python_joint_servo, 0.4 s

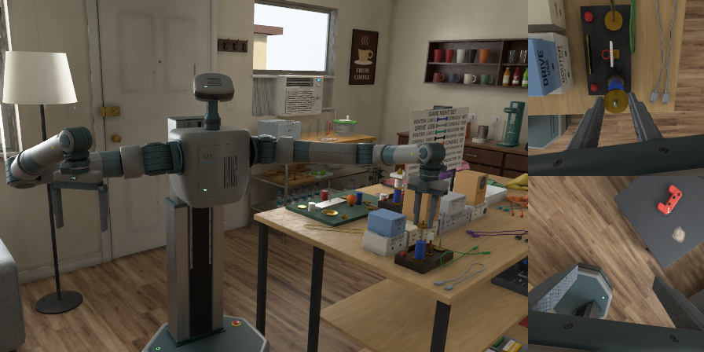R joints 109 104 -81 130 105 -114 68, 285 -544 234, 0 0 -100, -63 -78 0, 128. L joints 87 56 -73 68 -97 103 -64, 671 540 178, 0 0 -100, 97 25 0, 40. Torso joints 653. Base. Camera 1618 -765 712, -81 53 -24, 54 84 3
right.servo_j([1.900, 1.816, -1.410, 2.274, 1.828, -1.984, 1.186])
right.gripper.move(0.128)
left.servo_j([1.523, 0.969, -1.271, 1.188, -1.693, 1.796, -1.118])
left.gripper.move(0.040)
torso.move(0.653)
base.move(0.000, 0.000, 0.000)

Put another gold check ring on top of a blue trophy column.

left.servo_j([1.445, 0.979, -1.280, 1.204, -1.702, 1.714, -1.141])
left.gripper.move(0.031)
